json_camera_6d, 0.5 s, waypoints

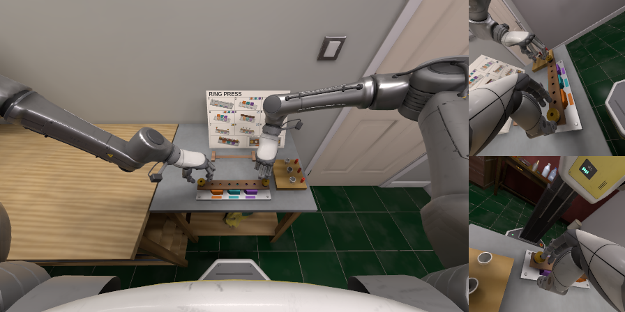R 122 55 612, -1 64 77, -33 73 -61, 39, tips 14 23 133, 27 78 137, 6 78 136, -11 43 71. L -128 87 593, 0 65 76, -95 24 -20, 40, tips 14 -22 134, 26 -79 136, 7 -78 135, -11 -43 72. Base. Head 0 50. Camera 607, 0 -64 -77
{"right": {"position": [0.122, 0.055, 0.612], "rotation": [0.945, 0.258, -0.203, -0.328, 0.725, -0.606], "gripper": 0.039, "thumb": [0.014, 0.023, 0.133], "index": [0.027, 0.078, 0.137], "middle": [0.006, 0.078, 0.136], "ring": [-0.011, 0.043, 0.071]}, "left": {"position": [-0.128, 0.087, 0.593], "rotation": [0.314, 0.725, -0.613, -0.949, 0.240, -0.202], "gripper": 0.040, "thumb": [0.014, -0.022, 0.134], "index": [0.026, -0.079, 0.136], "middle": [0.007, -0.078, 0.135], "ring": [-0.011, -0.043, 0.072]}, "base": [0.000, 0.000, 0.000], "head": [-0.001, 0.869]}

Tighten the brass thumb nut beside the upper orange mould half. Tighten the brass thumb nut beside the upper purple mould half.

{"right": {"position": [0.122, 0.057, 0.601], "rotation": [0.999, -0.026, 0.022, 0.034, 0.767, -0.640], "gripper": 0.039, "thumb": [0.014, 0.023, 0.133], "index": [0.026, 0.079, 0.135], "middle": [0.007, 0.078, 0.136], "ring": [-0.011, 0.043, 0.071]}, "left": {"position": [-0.130, 0.099, 0.607], "rotation": [0.423, 0.697, -0.579, -0.906, 0.327, -0.268], "gripper": 0.038, "thumb": [0.014, -0.023, 0.134], "index": [0.026, -0.078, 0.136], "middle": [0.007, -0.077, 0.135], "ring": [-0.011, -0.043, 0.072]}, "base": [0.000, 0.000, 0.000], "head": [-0.002, 0.869]}
